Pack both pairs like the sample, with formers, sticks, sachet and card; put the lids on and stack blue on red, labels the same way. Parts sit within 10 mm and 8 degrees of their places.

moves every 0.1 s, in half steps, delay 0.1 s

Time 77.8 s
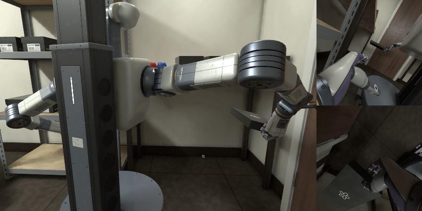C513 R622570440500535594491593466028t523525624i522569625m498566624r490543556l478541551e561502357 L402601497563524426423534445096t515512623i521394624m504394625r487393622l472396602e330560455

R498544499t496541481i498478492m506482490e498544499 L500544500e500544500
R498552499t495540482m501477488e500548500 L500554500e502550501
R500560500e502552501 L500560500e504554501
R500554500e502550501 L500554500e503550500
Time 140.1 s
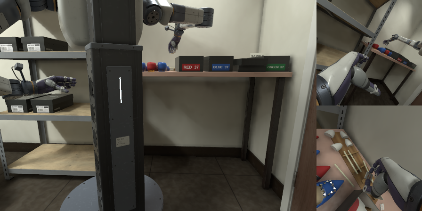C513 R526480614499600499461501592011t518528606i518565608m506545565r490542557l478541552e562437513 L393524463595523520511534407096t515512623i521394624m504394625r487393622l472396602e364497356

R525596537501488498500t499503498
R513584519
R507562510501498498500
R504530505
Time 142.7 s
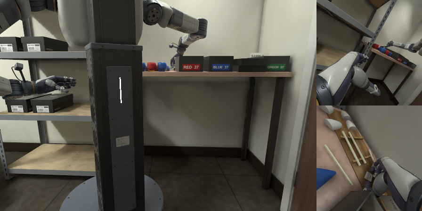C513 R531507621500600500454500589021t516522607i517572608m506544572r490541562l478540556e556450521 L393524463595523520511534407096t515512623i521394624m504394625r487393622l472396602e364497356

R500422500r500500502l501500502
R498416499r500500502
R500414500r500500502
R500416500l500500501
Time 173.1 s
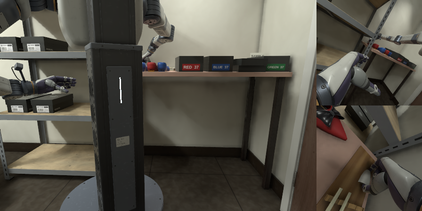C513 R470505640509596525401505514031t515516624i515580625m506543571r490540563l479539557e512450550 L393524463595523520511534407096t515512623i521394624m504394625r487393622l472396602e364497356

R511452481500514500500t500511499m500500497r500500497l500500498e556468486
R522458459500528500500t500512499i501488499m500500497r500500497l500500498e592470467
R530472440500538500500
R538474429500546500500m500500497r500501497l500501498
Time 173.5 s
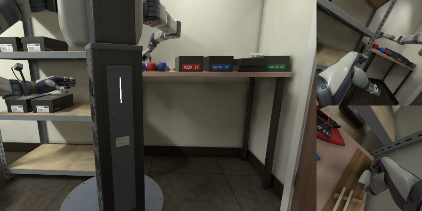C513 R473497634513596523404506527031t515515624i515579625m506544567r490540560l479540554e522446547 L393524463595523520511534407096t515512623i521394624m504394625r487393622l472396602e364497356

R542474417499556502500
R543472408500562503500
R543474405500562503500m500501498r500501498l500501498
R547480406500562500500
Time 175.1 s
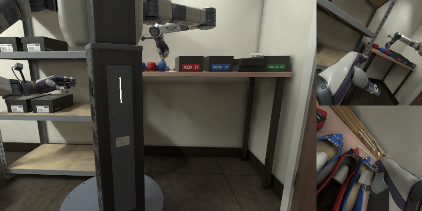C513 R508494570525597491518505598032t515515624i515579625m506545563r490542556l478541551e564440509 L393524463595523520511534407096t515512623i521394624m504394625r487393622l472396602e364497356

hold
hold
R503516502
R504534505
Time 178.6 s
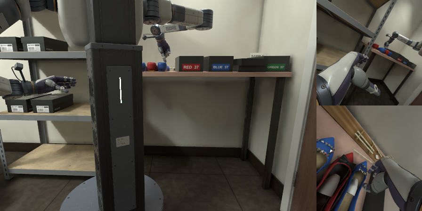C513 R510491583525596485517511598021t515521624i515570626m506543574r490540566l479539560e561440514 L393524463595523520511534407096t515512623i521394624m504394625r487393622l472396602e364497356

R521494615485496497500t500510500i500494500e448494566 Le502498501
R522500618485498497500t500504499i500494498
R520506617486498495500t501517494i503481493m500500498r500501498l500500498
R517514610488498496500t500502499i500496499m500501500r500501500l500499500
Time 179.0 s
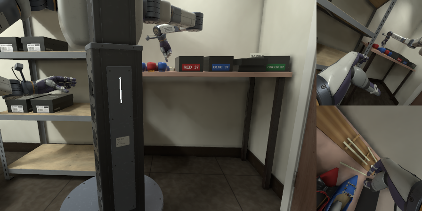C513 R514489606527593475516522596006t515531624i516559625m506543574r490540566l479539560e551439527 L393524463595523520511534407096t515512623i521394624m504394625r487393622l472396602e364497356

R516518602488496496500t501512497i502490497m500500498r500500498l500500498
R514520581492498497500t501511497i501492497m500500497r500500497l501500497
R509518556495498497500t500497501i499504501m500500501r500500501l500500501
R505512528t499493502i498510503l500500502
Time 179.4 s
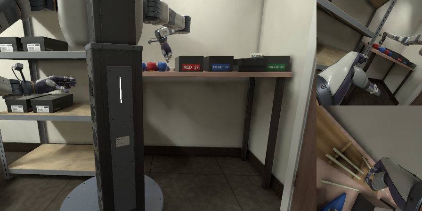C513 R517493624529590467515529594000t516540622i517550622m506543571r490540563l479539557e535440540 L393524463595523520511534407096t515512623i521394624m504394625r487393622l472396602e364497356

R503506510t499494502r500500502l500500502
Ri499506502r500500501
Rt500499501
hold
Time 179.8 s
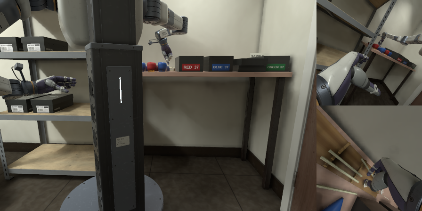C513 R518494626530590467515529594004t515533624i516560625m506544574r490540566l479539559e532441542 L393524463595523520511534407096t515512623i521394624m504394625r487393622l472396602e364497356

R497512500
R498536499e501506498
R498550499e499508502
R501546498
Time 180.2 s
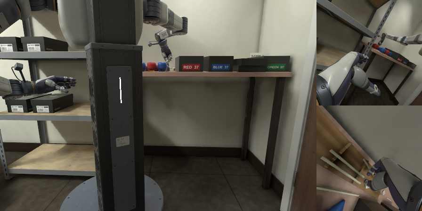C513 R517498626530590467515529594004t515533624i516560626m506544574r490540566l479539559e532442542 L393524463595523520511534407096t515512623i521394624m504394625r487393622l472396602e364497356

R500530500
R498514499
hold
R500500500
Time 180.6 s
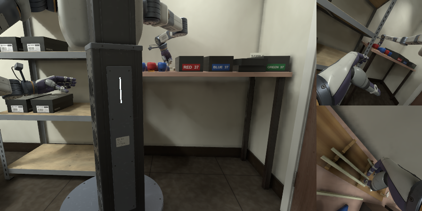C513 R517503626530590467515529594004t515533624i516560626m506544574r490540566l479539559e531443543 L393524463595523520511534407096t515512623i521394624m504394625r487393622l472396602e364497356

hold
Rt500505500i500495500
hold
Rt500505500i501494500
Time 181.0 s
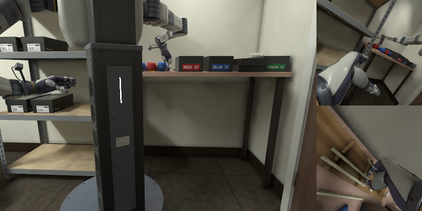C513 R517503626530590467515529594001t515535624i516558626m506544574r490540566l479539559e531443543 L393524463595523520511534407096t515512623i521394624m504394625r487393622l472396602e364497356

Rt500505500i501494500
Rt501503499i501496499
Rt501507497i501492496m500500498r500500498l500500499
R498498499500498500500t501510496i502490495m500500497r500500497l501500497
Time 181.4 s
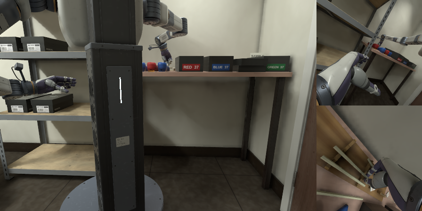C513 R517503626530590467515529594000t515537625i516555626m506544574r490540566l479539559e531443543 L393524463595523520511534407096t515512623i521394624m504394625r487393622l472396602e364497356

R491478491502494501500t501511496m500500497
R479458481502486504500m500500497r500500497l501501497
R456454459505468511500m500500497r500500497
R432464437508452516500i501490497m500500497l500500498
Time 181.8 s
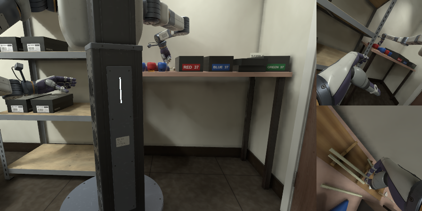C513 R515498624531590471508528596000t515538624i517555625m507544570r490540562l479540556e534442541 L393524463595523520511534407096t515512623i521394624m504394625r487393622l472396602e364497356

R417470424509442519500m500500497r500500497l500500498
R412472420507440522500
R412474420504440522500m500500497r500501497l500501498
R412478420501440523500
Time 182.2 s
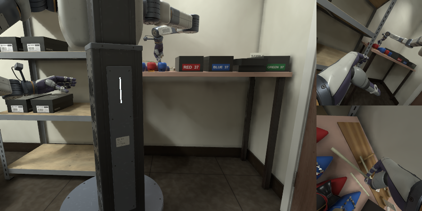C513 R498492609527595488467521592000t515538624i516555626m507544567r490540559l479540554e546441532 L393524463595523520511534407096t515512623i521394624m504394625r487393622l472396602e364497356

R412482420500438524500
R412488423497438525500m500501498r500501498l500501498e521496481
R412496423495440524500e510496490
R410502424493440524500e501498498
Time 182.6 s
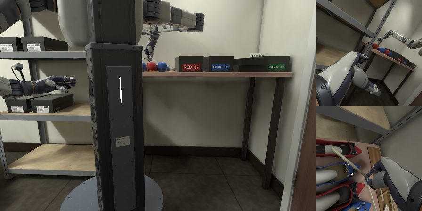C513 R480489594515599497430513570000t515538624i516555626m507545564r490542557l478541552e552441526 L393524463595523520511534407096t515512623i521394624m504394625r487393622l472396602e364497356

R411506425489440522500m500500499r499502499e492502511
R410508424488440521500
R410514426488442521500
R413520429486444520500
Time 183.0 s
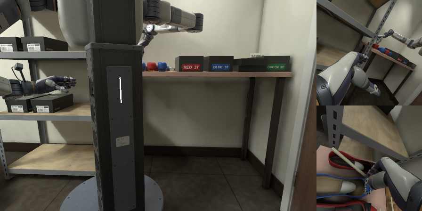C513 R462490578503600494406505535000t515538624i516555626m507545563r490543556l478542551e551441527 L393524463595523520511534407096t515512623i521394624m504394625r487393622l472396602e364497356

R432520444487456515500
R452516461489468509500
R475508480494484505500
hold
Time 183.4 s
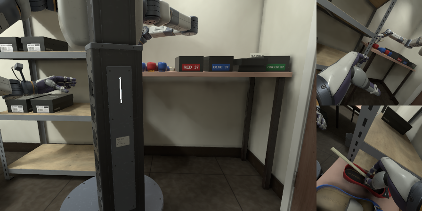C513 R449493567497599486400498507000t515538624i516555626m507545563r490543556l478542551e545444533 L393524463595523520511534407096t515512623i521394624m504394625r487393622l472396602e364497356

hold
R500500500
hold
R498510499498500499500
R498528499496498499500
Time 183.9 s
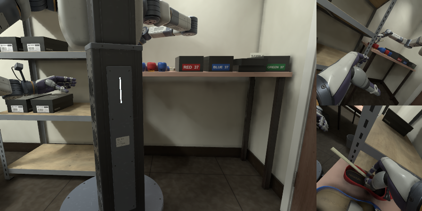C513 R449493567496599486400497507000t515538624i516555626m507545563r490543556l478542551e545444533 L393524463595523520511534407096t515512623i521394624m504394625r487393622l472396602e364497356

R499538502
R499538509
R501526520
R501514530
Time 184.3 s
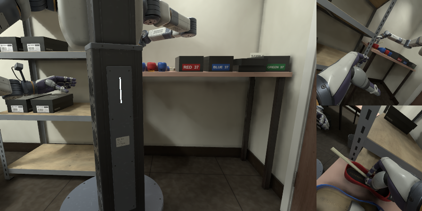C513 R448500568497599484400497506000t515538624i516555626m507545563r490543556l478542551e543446534 L393524463595523520511534407096t515512623i521394624m504394625r487393622l472396602e364497356

R501506537
R501504540503500500500e482494514
R502506538506500499500e489496509
R502506538513500499500
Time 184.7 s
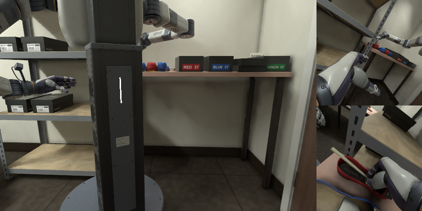C513 R449502574497599484400497506000t515538624i516555626m507545563r490543556l478542551e540447536 L393524463595523520511534407096t515512623i521394624m504394625r487393622l472396602e364497356

R503510534516500499500
R502508531519500501500
R504508522523502499500
R502506514527504500500
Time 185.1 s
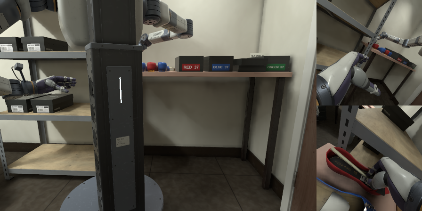C513 R449504582497600494400497505000t515538624i516555626m507545563r490543556l478542551e539447537 L393524463595523520511534407096t515512623i521394624m504394625r487393622l472396602e364497356

R502504504534506500500
R501504496540508499500
R499504492540510499500
R499504492533508499500
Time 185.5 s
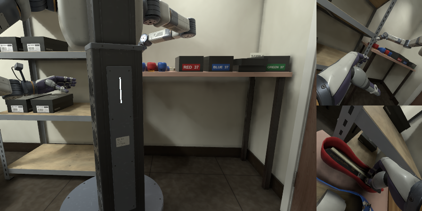C513 R450505584498599516400496509000t515538624i516555626m507545563r490543556l478542551e543446534 L393524463595523520511534407096t515512623i521394624m504394625r487393622l472396602e364497356

R499502494523506499500
hold
hold
hold
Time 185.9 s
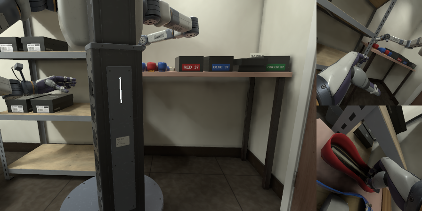C513 R449505584499594533401495512000t515538624i516555626m507545563r490543556l478542551e546446532 L393524463595523520511534407096t515512623i521394624m504394625r487393622l472396602e364497356

hold
Rt501507498i501492497
Rt500502499i500497499
Rt500499500i500501500
Rt500497500i500503500
Rt500496500i499505500
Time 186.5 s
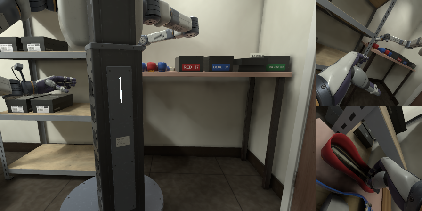C513 R449505584499595533401495512000t515537624i516555626m507545563r490543556l478542551e546446532 L393524463595523520511534407096t515512623i521394624m504394625r487393622l472396602e364497356

hold
Rt500495500
Rt500494501i499506501
Rt500493501i499506501
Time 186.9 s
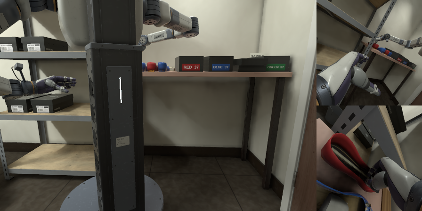C513 R449504584499595533401495512000t515538623i516556625m507545563r490543556l478542551e546446532 L393524463595523520511534407096t515512623i521394624m504394625r487393622l472396602e364497356

Rt500492501i499507501
R502500501t500491501i499508501
R503478502t501490502
R511452505500506500500i499509502
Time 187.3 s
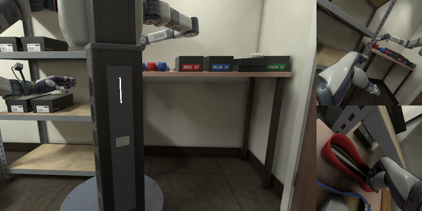C513 R449504584499595533401495512000t514537623i516556624m507545563r490543556l478542551e546446532 L393524463595523520511534407096t515512623i521394624m504394625r487393622l472396602e364497356

R532436518501524496500t501493502i500505501
R557436531499542492500t500500501i500499500m500500501
R576450542496554488500t500504499i500497499m500500502r500499502l500499501
R585468550495560487500t500505499i500497499m500499507r500498506l501498505
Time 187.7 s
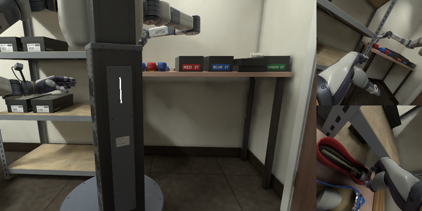C513 R456494587507595532404498527012t515527625i516564626m507545563r490543556l478542551e549443529 L393524463595523520511534407096t515512623i521394624m504394625r487393622l472396602e364497356

R588482552495564487500m500499504r500498504l500499504
R588492552494564488500i500499500m500499507r500498506l501499506e499490504
R591498552491564489500i500499500m500500505r500499505e494492505
R589502554491562489500m499500505r500499505l501499504e489494512
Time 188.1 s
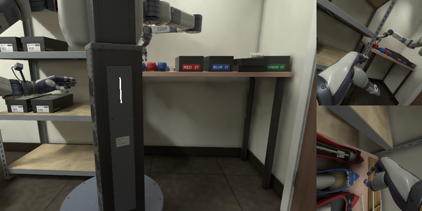C513 R474489597526594520424507564006t515532624i516562625m507544569r490541561l478540555e550441528 L393524463595523520511534407096t515512623i521394624m504394625r487393622l472396602e364497356

R591506555490564490500r500500502l500500502e484498516
R591504555490564490500r500500501e482498519
R591504552489562492500m500500501e477498523
R592506553487562494500
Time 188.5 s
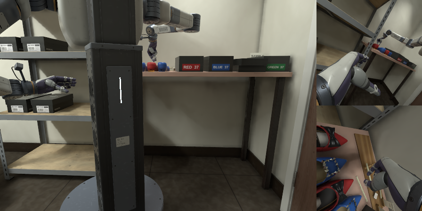C513 R492489607537593499459517590005t515532624i516561625m506543574r490540565l478539559e547440531 L393524463595523520511534407096t515512623i521394624m504394625r487393622l472396602e364497356

R588514552487560494500
R586520551486558495500
R568520539491546496500
R549516528494532498500
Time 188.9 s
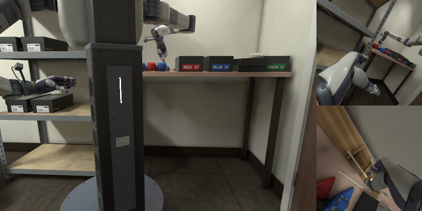C513 R510491616535590475500527596005t515532624i516561625m506543574r490540566l478539559e541441536 L393524463595523520511534407096t515512623i521394624m504394625r487393622l472396602e364497356

R525508513498516499500
hold
hold
hold
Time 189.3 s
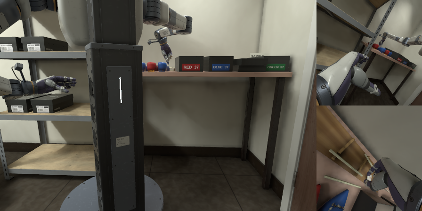C513 R517493619530589467515529594005t515532624i516561625m506543574r490540566l478539559e537441539 L393524463595523520511534407096t515512623i521394624m504394625r487393622l472396602e364497356

R499526502
R498550503500498500500
R499556502
R499540502
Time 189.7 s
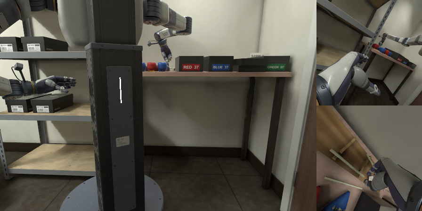C513 R517498620531589467515529594005t515532624i516561625m506543574r490540566l478539559e537443539 L393524462595523520511534407096t515512623i521394624m504394625r487393622l472396602e364497356

R500522500
hold
hold
hold
